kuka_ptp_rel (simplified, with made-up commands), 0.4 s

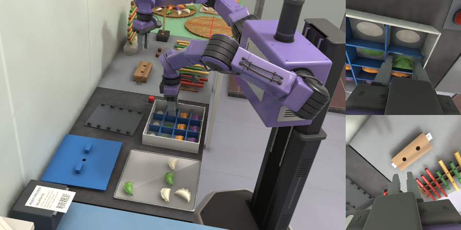R joints 153 82 31 107 61 112 -146, 440 -441 162, 0 0 -100, -77 -64 0, 18. L joints 116 -17 55 83 -28 -70 74, 366 -133 39, -11 4 -99, -37 -93 0, 46. Torso joints 683. Base. Camera 726 1117 926, -23 -79 -57, -97 22 9

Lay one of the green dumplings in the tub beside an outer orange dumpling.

R: PTP_REL {A1 0.18, A2 0.12, A3 -0.01, A4 0.03, A5 -0.15, A6 0.24, A7 -0.15}
L: PTP_REL {A1 -3.16, A2 0.58, A3 1.02, A4 -0.69, A5 -3.99, A6 -1.16, A7 2.23}
L: GRIP(49.2)
